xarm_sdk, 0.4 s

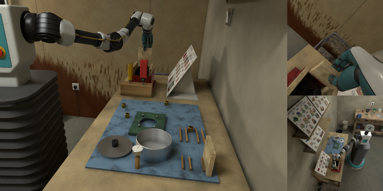R 580 -592 242, 0 0 -100, 100 -3 0, 11, tips 15 33 124, 21 60 125, 4 59 125, -13 56 122, -28 57 109. Base. Camera -848 -557 505, 92 -2 -40, -1 -100 3
arm.set_servo_cartesian([580.4, -591.5, 241.7, 179.8, 0.1, 88.5])
arm.set_gripper_position(99)
arm.move_thumb(15.0, 33.5, 124.1)
arm.move_index(20.9, 60.3, 125.4)
arm.move_middle(4.2, 59.1, 125.2)
arm.move_ring(-13.1, 56.3, 121.7)
arm.move_little(-27.6, 57.1, 109.3)
base.move(0.0, 0.0, 0.0)

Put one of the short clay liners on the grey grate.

arm.set_servo_cartesian([578.3, -590.9, 228.1, 179.8, 0.7, 88.1])
arm.set_gripper_position(0)
arm.move_thumb(13.5, 48.6, 119.0)
arm.move_index(20.3, 50.9, 122.2)
arm.move_middle(4.4, 56.0, 123.7)
arm.move_ring(-12.3, 53.0, 120.3)
arm.move_little(-27.5, 57.3, 109.2)
base.move(-0.1, 0.1, 0.0)
